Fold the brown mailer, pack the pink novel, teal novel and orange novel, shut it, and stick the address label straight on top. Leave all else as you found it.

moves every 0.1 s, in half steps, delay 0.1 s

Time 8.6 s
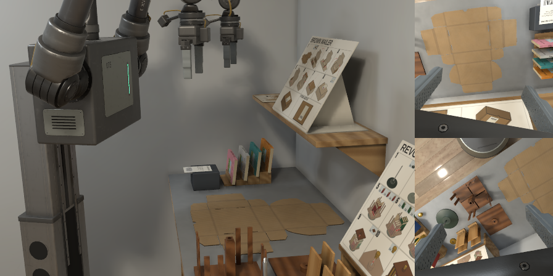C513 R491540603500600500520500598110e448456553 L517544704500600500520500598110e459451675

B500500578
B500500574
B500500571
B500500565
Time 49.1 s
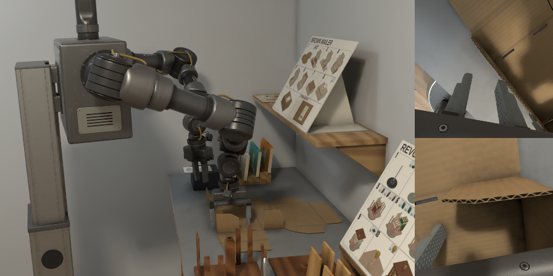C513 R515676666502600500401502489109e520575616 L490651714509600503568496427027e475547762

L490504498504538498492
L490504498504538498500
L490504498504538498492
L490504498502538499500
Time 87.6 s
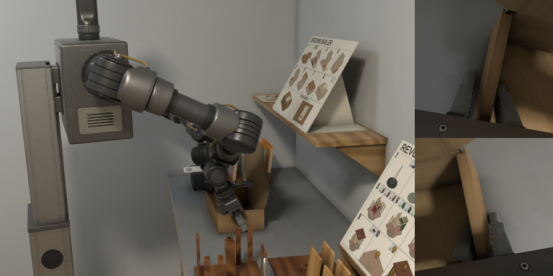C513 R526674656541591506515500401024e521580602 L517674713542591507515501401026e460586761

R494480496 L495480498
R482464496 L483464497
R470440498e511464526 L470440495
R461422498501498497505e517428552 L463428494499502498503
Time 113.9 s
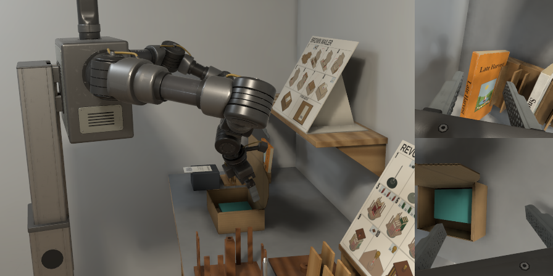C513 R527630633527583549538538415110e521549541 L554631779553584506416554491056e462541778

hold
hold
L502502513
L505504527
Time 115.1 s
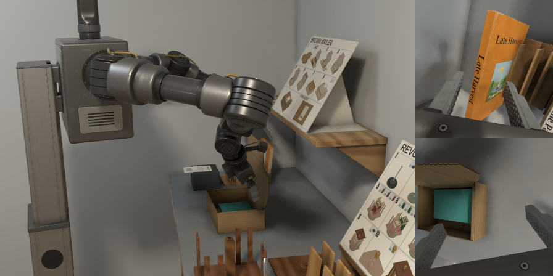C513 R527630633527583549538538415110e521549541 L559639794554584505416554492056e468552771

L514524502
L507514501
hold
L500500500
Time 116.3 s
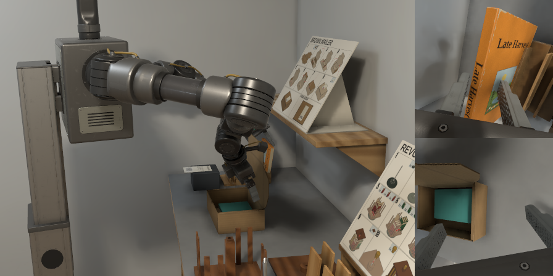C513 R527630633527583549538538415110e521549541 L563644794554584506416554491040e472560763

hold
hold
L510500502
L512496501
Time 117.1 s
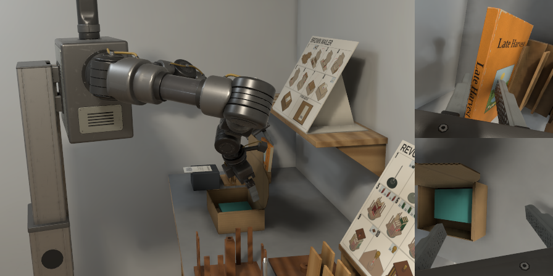C513 R526630633527583549538538415110e521549541 L562642794551586506415551491032e473558762

L504464498
L485468488
L463466472
L446466456
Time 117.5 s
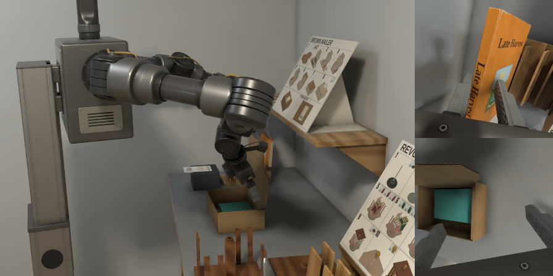C513 R527630633527583549538538415110e521549541 L561636793552585507415552491029e470551768

L436464441
L429464431
L422460427
L422450426e446450539
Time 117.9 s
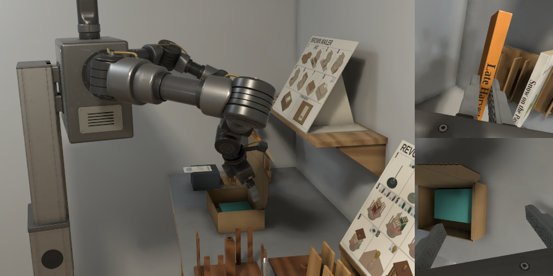C513 R527630633527583549538538415110e521549540 L549630782554584507416554491013e457539782

L424450431e452450529
L428460438
L424476447498500501500
L414490450498496501500
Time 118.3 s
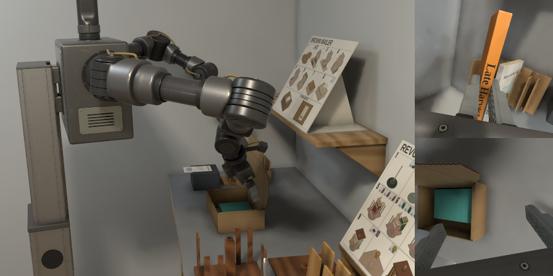C513 R526630633527583549538538415110e521549541 L532620767554584506417555491013e445530790

L411502444500494500500
L416508433500496500500
L434510419500496500500
L456512406e555496467
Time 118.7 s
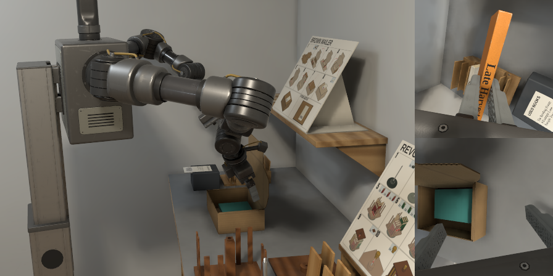C513 R526630633527583549538538415110e521549541 L516620757554584508417555489013e442530792

L478516395e583498447
L493518389e600498427
L504518393e604502413
L508518393e604506400
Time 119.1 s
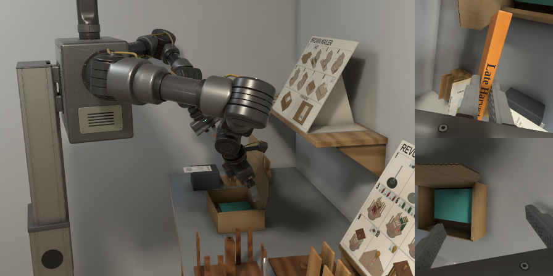C513 R527630633527583549538538415110e521549541 L510623737554584508417555488013e457530782

L512518391e597510390
L514518392e588510383
L515518393e578510379
L514520392e563514378
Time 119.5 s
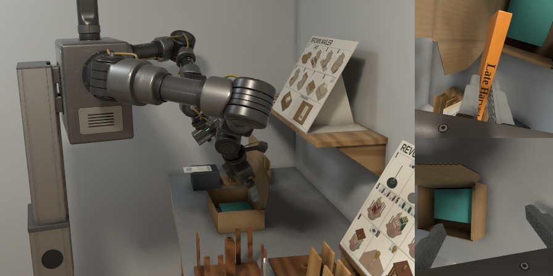C513 R527630633527583549538538415110e521549541 L513628713554584508417554488013e480532754

L514520396e556520381
L515522393e545522381
L514518408e532522400
L511514425e519520423
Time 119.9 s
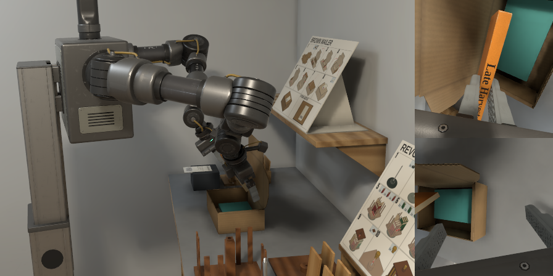C513 R527630633527583549538538415110e521549541 L517632692554584508417554488013e490536732

L507508452e512512453
L503504480e503506479
Le503502496
hold
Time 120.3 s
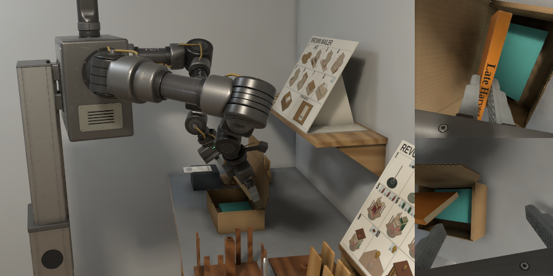C513 R526631633527583549538538415110e521549541 L518634683554584508417554488013e491538725

hold
hold
hold
L504516500
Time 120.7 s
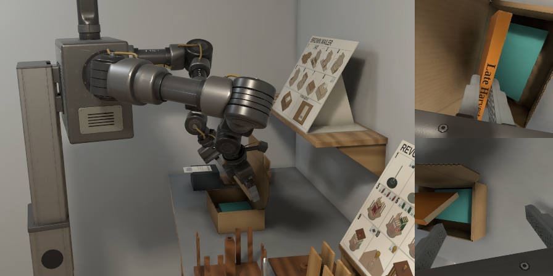C513 R527630633527583549538538415110e521549541 L518634683554584508417554488013e491538725

R498498501500498500495 L513536503
R501494502497494499500 L522558504
R502488504495490496486 L525570505497502499500
R502480504493484495500 L520560503
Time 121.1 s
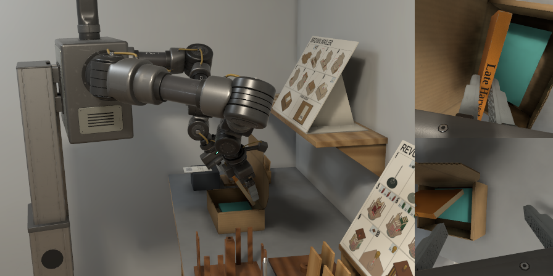C513 R526630633526583549539537416105e521549541 L520641683554584509417554488013e491544726

R500472504490480494490 L511540503
R501470506489478492500 L504518500
R500470504489476492491 L502510499500500500513
R500470504489476492500 L503504501501500502500
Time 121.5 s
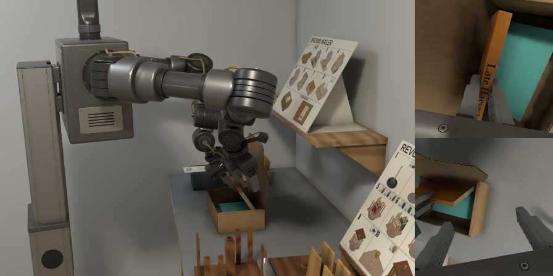C513 R527625634524585547552530420086e523543543 L523650684554584507417554488013e490551728

R500470504489478492490 L503500501500500504529
R501470506489478492500e509458522 L497502499499500512500
R501470506489476492490 L488512499497498520529
R503470505489476492500 L486520498497500524500
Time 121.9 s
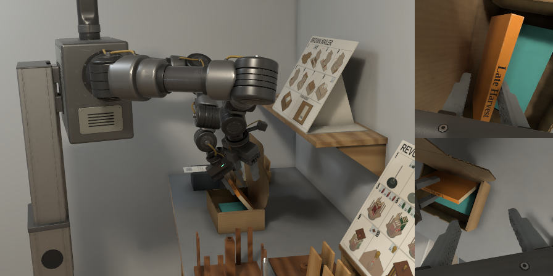C513 R527619635521587545566521428067e525536547 L524651684551586507415551488042e490551728

R503470505489476492491 L488526499497500524518
R503470505489476492500 L493530499497500524500
R502472504489476492491 L496536500497500524516
R501470506489478492500 L500540500496500522500
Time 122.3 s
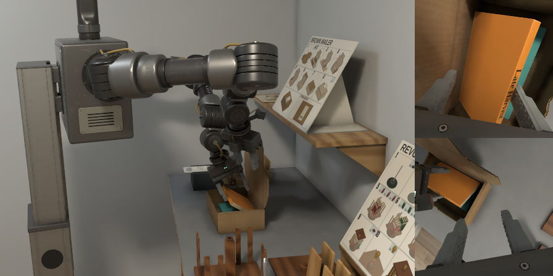C513 R528613636519589541578512439047e526529550 L521656684535593505408536486074e489553729

R501470506489478492492 L502542499497500520503
R500472509487476493500 L500538500498500514500
R502474513487476493495 L498532501500500509500
R501480515486478494500 L496520500
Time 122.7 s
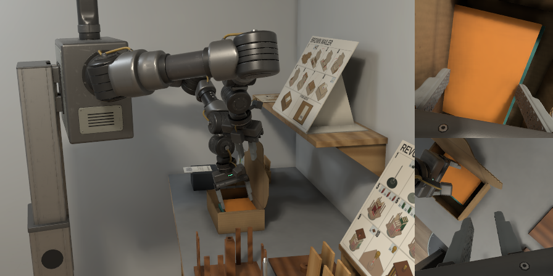C513 R528607637518591537588503452030e527523554 L522664684522597503404522486090e489558726

R502484521486480494496 L491516500500500500500
R504486525484480495500 L489506501
R503486528484480495496 L489490501
R500486527484480495500 L489460501
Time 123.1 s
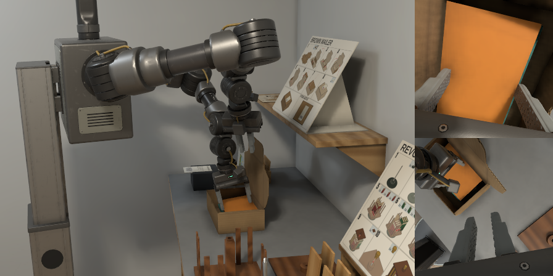C513 R528603641517594531594495466021e528517563 L521664683519598503403520486089e489558726

R499484525483478493496 L487426502501500497479e506440517
R499484525483480493500 L478408518499500498500e502424535
R499486525484480495497 L468406539497500499460
R498486528482480496500 L467418564492498502500
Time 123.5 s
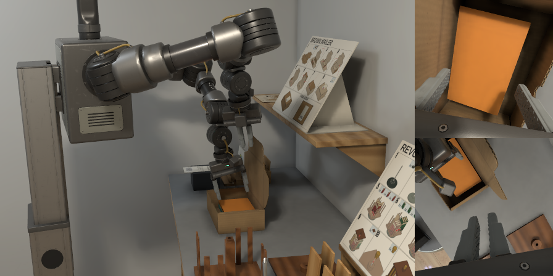C513 R528600646517596521598487483010e528510578 L517650686521598503403521486076e489544734

R501486529482480496500 L472432582484498504464
R499486530484480495500 L477450595473498505500
R499486530483480493490e488474560 L479462600469498505477
R500486536483478493500e484472569 L479470605467498506500
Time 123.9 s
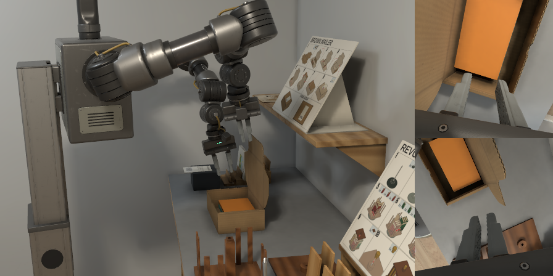C513 R528598651517598513598483497010e527507587 L512638699519598493403518483033e481537753

R503488541484480495500 L483470603465498507487
R506494555487484496500 L489474602464498505500
R508504568492490497500 L500478601464498505495
R508510577 L523492594462498506500
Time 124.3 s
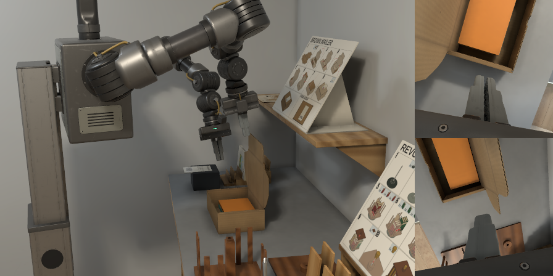C513 R529596660520598505597480512000e524503602 L509632720516594470403510478003e460537780

R510512578500498500500 L552504579462498506500
R512514577 L579516549469500505500
R512514572 L594516522477500503500
R508512559 L586514497
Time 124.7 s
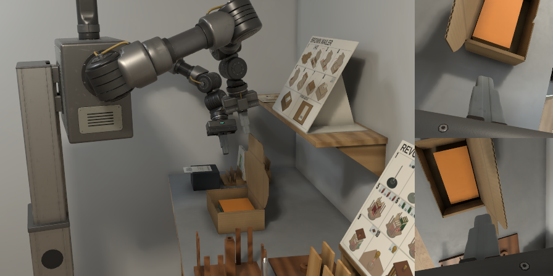C513 R530598676520598503597480515000e521506617 L517632736513584448403500476000e453542785

R506508542 L564508485
R500502522 L534502487500498500500
R497500508 L510500493
hold
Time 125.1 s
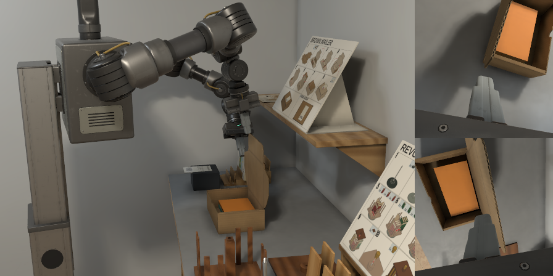C513 R532600685520598504597480515000e518509626 L531634735512582443403498476000e464546776

hold
hold
R504500500
R509500500500502500500
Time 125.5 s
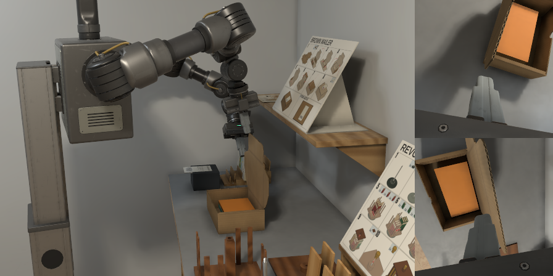C513 R532600685520598504597479515000e518509626 L531634735513582444403498475000e464546776

R517512503 L500498500
R524524503
R527526504
R523522502
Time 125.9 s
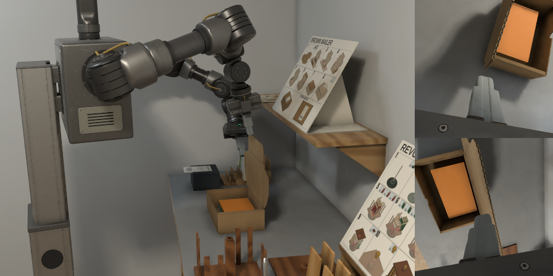C513 R535602686520598504597480514000e518511627 L531634735513582444403498475000e464546776

R514516502
R506512499
R485508497
R466508495
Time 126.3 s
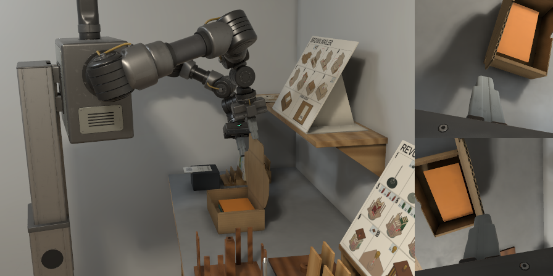C513 R538605686520598504597479514000e519514628 L531634735513582444403498475000e464546776

R459510494
R461512495
R457516495499500498500
R452522493501500497500
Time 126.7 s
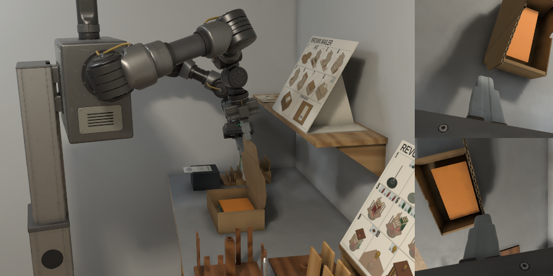C513 R530606685521598504597479514000e518513628 L531634735513582444403498475000e464546776

R449532492500500496500
R452544493501500493500e496520518
R463558494501498493500e493528526
R476570497501498493500
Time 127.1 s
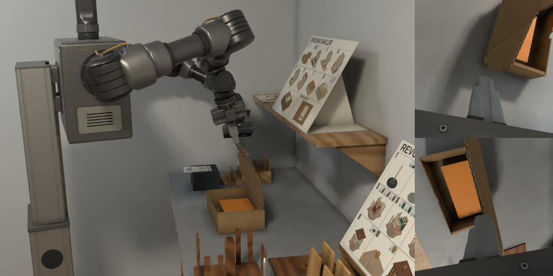C513 R521609684525597504596474513000e518514629 L530634735513582444403499475000e464546776

R493568499501500493500
R503560501502500490500
R513552503502500490500
R520546503502500490500
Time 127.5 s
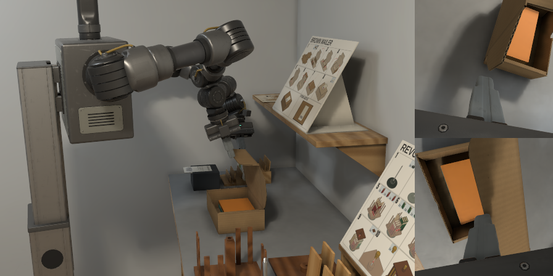C513 R518621683531595505594469514000e517522634 L531634735513582444403498475000e464546776

R527540504502500490500
R530534505502500490500
R530528505502500490500
R521522503502500490500e499528507
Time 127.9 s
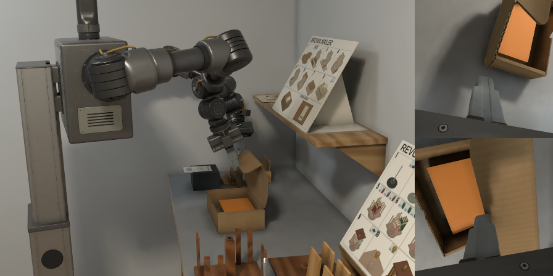C513 R523629684537593506592462513000e517528636 L531634735513582444403498475000e464546776

R497510499e500522504
R470500495e494504510
R447490493e489496517
R438486484e487490518
